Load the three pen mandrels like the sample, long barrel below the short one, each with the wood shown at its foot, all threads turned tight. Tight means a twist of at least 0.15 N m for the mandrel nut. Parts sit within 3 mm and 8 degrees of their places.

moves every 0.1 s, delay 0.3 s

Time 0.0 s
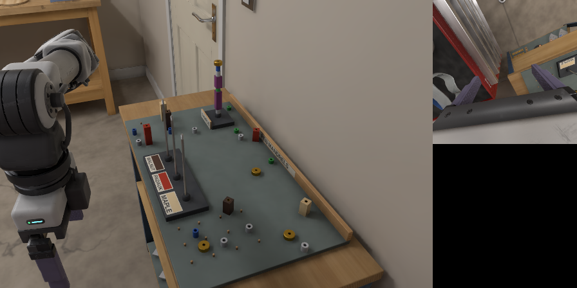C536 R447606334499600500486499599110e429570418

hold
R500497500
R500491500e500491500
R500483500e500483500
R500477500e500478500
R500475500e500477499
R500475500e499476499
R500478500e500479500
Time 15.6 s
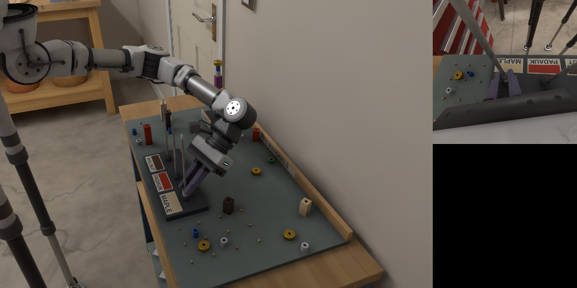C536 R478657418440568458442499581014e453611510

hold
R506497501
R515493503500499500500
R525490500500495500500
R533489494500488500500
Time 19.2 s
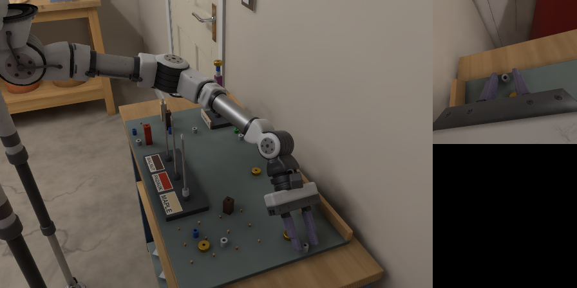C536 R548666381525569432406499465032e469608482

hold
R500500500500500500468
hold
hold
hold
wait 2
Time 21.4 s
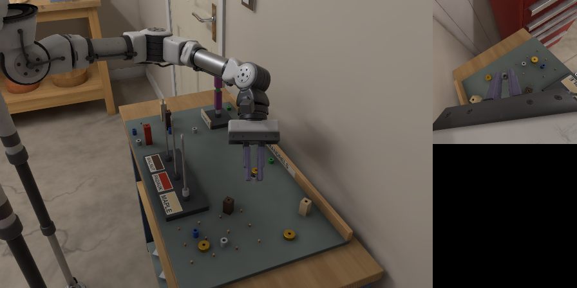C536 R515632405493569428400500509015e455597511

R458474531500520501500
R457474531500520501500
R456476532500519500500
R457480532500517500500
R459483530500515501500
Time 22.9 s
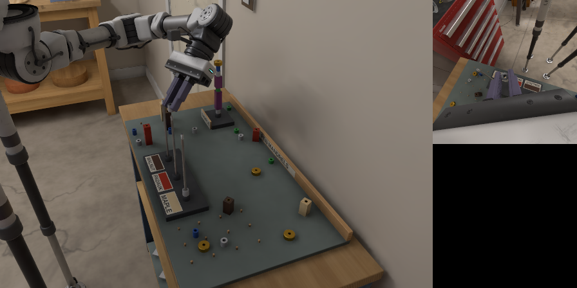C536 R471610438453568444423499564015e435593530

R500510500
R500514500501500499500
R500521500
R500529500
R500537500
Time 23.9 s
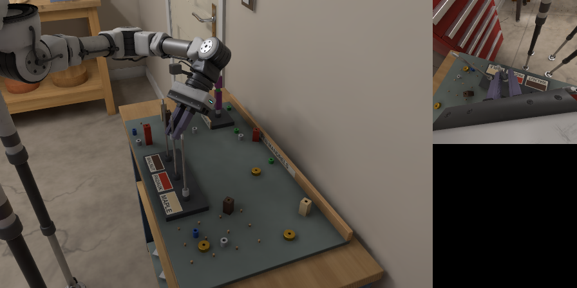C536 R471632438453568444423499564015e432603531

R500542500
R500534501
R500522501
R500511501
hold
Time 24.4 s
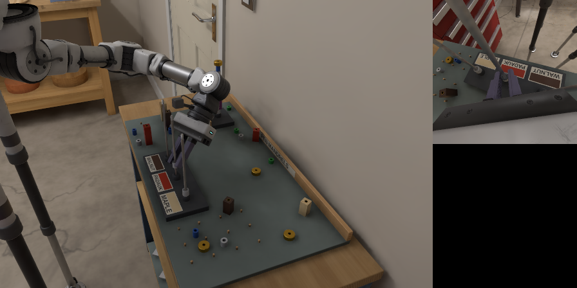C536 R471654438453568444423499564015e429614529

hold
hold
R500500500500500500517
hold
hold
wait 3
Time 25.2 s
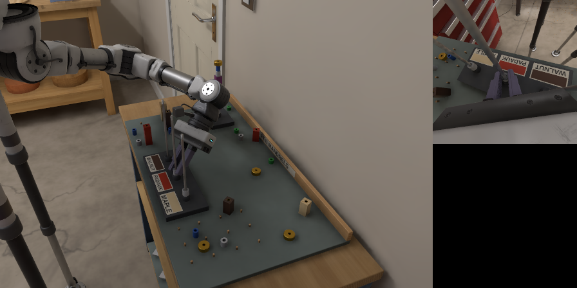C536 R471658438453568444423500564016e429617528

R503495503500499500500
R507488509
R511482516500495500500
R513478520500488500500
R513477523500483500500
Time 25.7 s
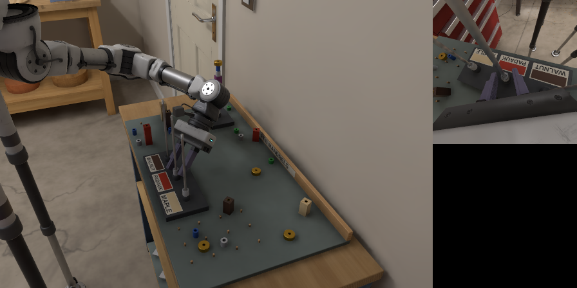C536 R471658438454568444423500563032e429617528

R512479524500482501500
R511483525499482500500
R509487526500482500500
R507490526500482500500e471493512
R506493527500482500500
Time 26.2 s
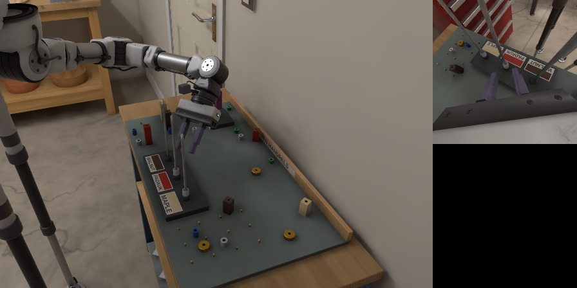C536 R479646450469568434409499542032e418611536

R505497529500481500500
R503500530500481500500
R501504531500482500500
R500507532500482500500
R499513536500484500500
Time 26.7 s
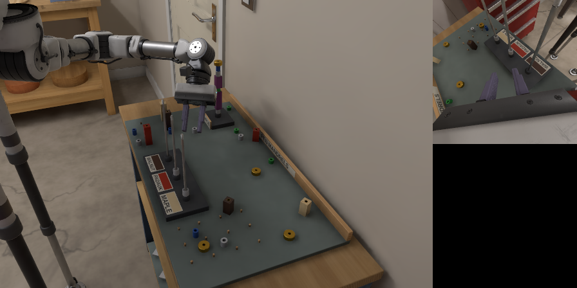C536 R482642465493568427400499508032e401610541

R498519540500489500500
R497523541500494500500
R498525539500497500500
R499524533
R500520526
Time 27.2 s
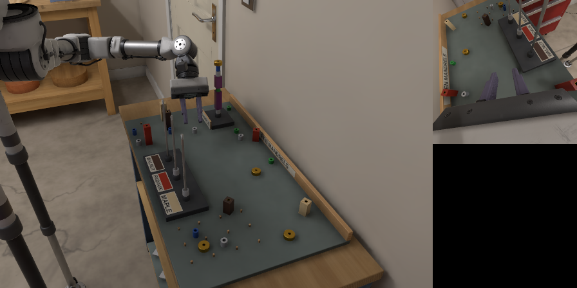C536 R482649484513568428402499481032e385613541

R501513517
R501506507
hold
hold
hold
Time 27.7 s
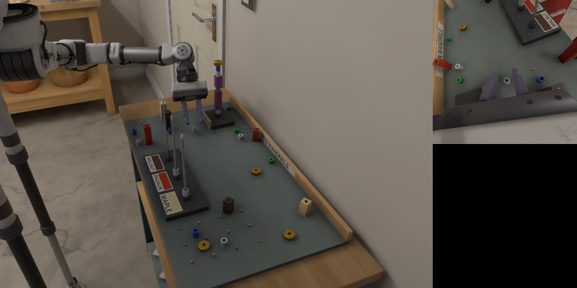C536 R482658498514568428402499480032e383616540

R500507499
R500514499
R500516499
R500514500
R500508500
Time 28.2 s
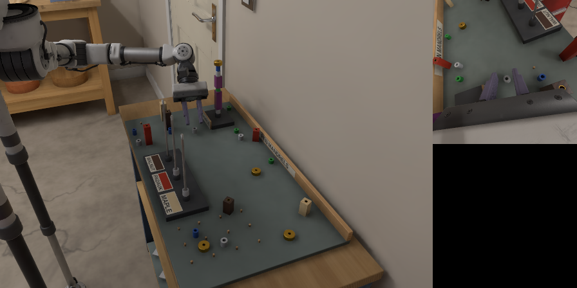C536 R482660498514568428402499480032e384617540

hold
hold
R500500500500500500468
hold
hold
hold
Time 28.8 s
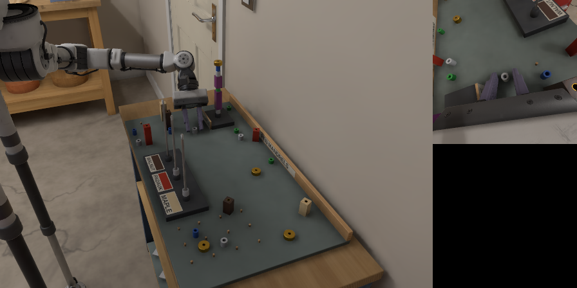C536 R482665497514568428402499480032e384619539

hold
hold
R500499500
R500493500
R499486499
R498476495500501500500
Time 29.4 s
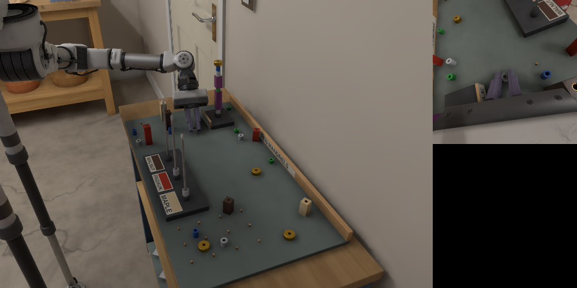C536 R482665497514568428402499480014e384619539

R496466490
R493458484499502500500
R491454478499502500500
R490453474500502500500
R489454473500503500500
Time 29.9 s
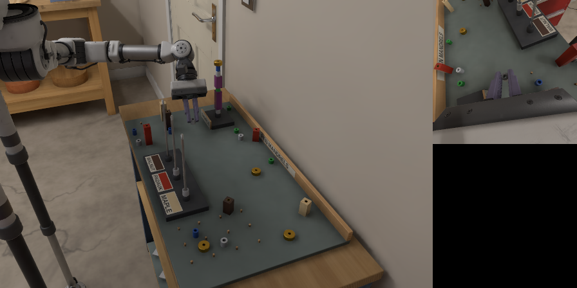C536 R481653495514568428402499481014e383615541

R488455472499503500500
R488456470499503501500
R487458467499503500500
R486460465499503500500
R485466465499503500500
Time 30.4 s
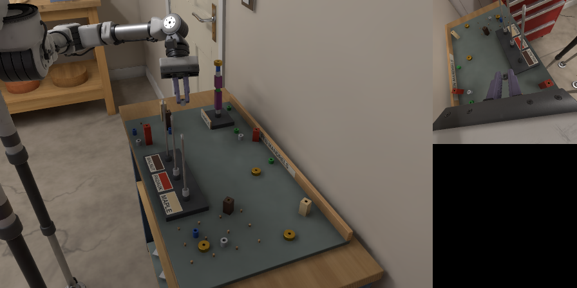C536 R475628481510568428401499485014e382605544

R486473465
R488484468499502500500
R490492475
R494498486
hold
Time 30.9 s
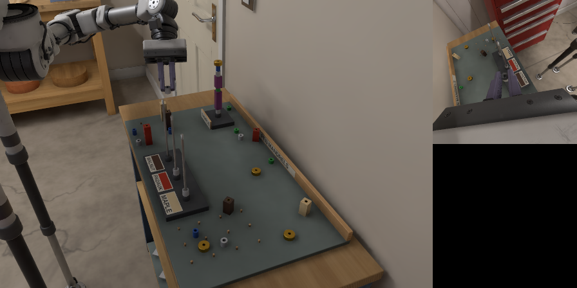C536 R467610461506568427400499490014e387594545

R500500500500500500500
hold
R500500500
R500504500
R500508500501500500500
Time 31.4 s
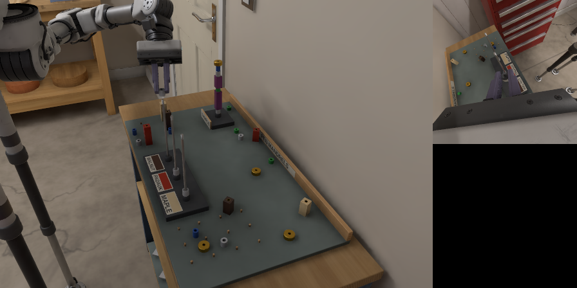C536 R465609457506568427400499491014e387594545

R500510500
R500511500e497501500
R500517500
R500525501
R500533501
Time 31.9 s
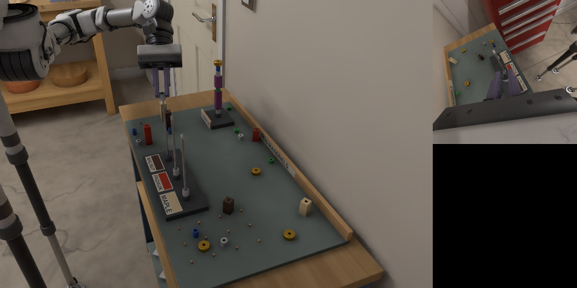C536 R465613457506569427400499491014e387595545

R501539500
R501541500
R500542501
R500542501
R500541500
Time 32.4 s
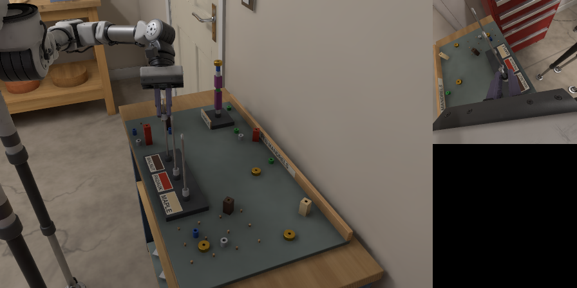C536 R465629457506568427400499491014e384602544

R500541500
R500539501
R500528501
R500516500
R500507500
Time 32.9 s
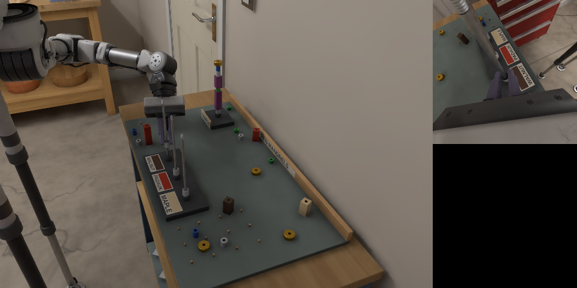C536 R465653457506568427400499491014e381614541

hold
hold
R500500500500500500522
hold
hold
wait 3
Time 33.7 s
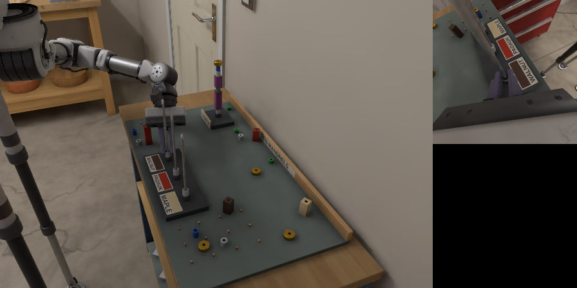C536 R465658457506568427400499491014e380616540

R500499502
R499495509501499500500
R498490518502498500500
R497486527504496501500
R497484534507493502500
